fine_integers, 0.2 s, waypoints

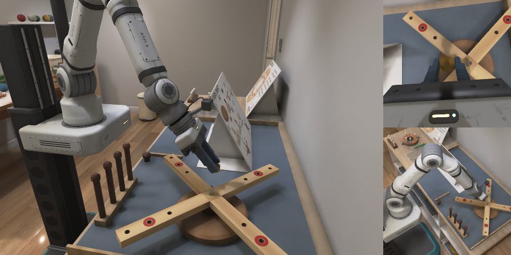R 601 -235 138, 60 0 -80, 0 -100 0, 31. Base. Camera 663 -793 480, -20 90 -39, 98 21 -1
60129,-23489,13818,-29745,38,-9976,3069,0,0,0

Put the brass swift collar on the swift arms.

60123,-25107,13746,-29736,19,-9986,1943,10,0,0
